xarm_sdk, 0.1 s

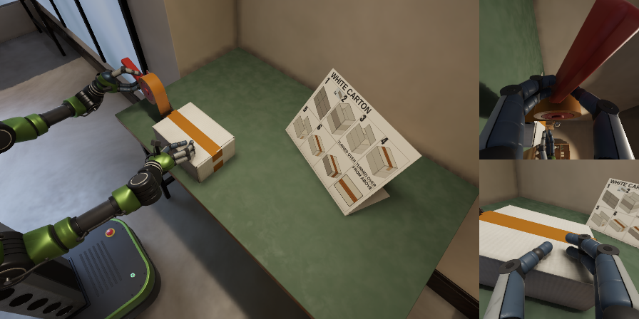R 582 -115 120, 96 21 -19, 26 -92 30, 20, tips 0 -19 145, 12 18 147, -12 18 146. L 596 259 170, 92 -40 1, -3 -4 100, 17, tips 0 19 146, 12 -12 143, -12 -17 145. Base. Camera 358 -689 855, 36 46 -81, 78 -62 0
right.set_servo_cartesian([582.4, -114.6, 120.2, 123.1, -69.3, 70.9])
right.set_gripper_position(133)
right.move_thumb(0.0, -18.9, 145.3)
right.move_index(11.5, 17.9, 146.6)
right.move_middle(-11.5, 18.0, 146.3)
left.set_servo_cartesian([596.5, 258.5, 169.6, 89.3, -3.0, 66.7])
left.set_gripper_position(112)
left.move_thumb(0.0, 18.9, 145.8)
left.move_index(11.5, -12.4, 142.9)
left.move_middle(-11.5, -17.4, 145.5)
base.move(0.0, 0.0, 0.0)

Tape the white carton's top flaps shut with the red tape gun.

right.set_servo_cartesian([581.5, -115.6, 113.3, 122.1, -68.6, 71.9])
right.set_gripper_position(148)
right.move_thumb(0.0, -20.6, 145.7)
right.move_index(11.5, 18.4, 146.6)
right.move_middle(-11.5, 18.4, 146.8)
left.set_servo_cartesian([597.9, 255.5, 171.4, 86.6, 0.7, 66.8])
left.set_gripper_position(16)
left.move_thumb(0.0, -3.4, 135.7)
left.move_index(11.5, 2.7, 136.6)
left.move_middle(-11.5, 0.2, 139.6)
base.move(0.1, 0.0, 0.0)
